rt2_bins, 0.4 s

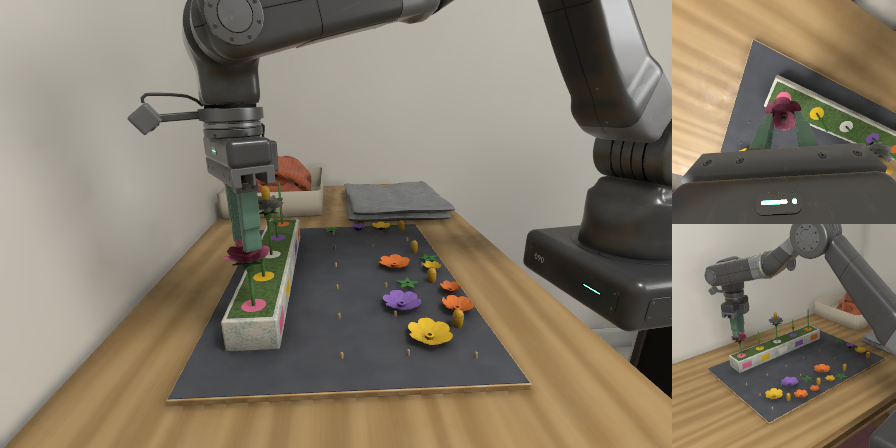R 722 93 154, 0 0 -100, 38 -92 0, 30. Camera 673 522 309, -14 -94 -33, -99 16 -3

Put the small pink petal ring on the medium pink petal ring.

0 128 128 127 128 128 128 165
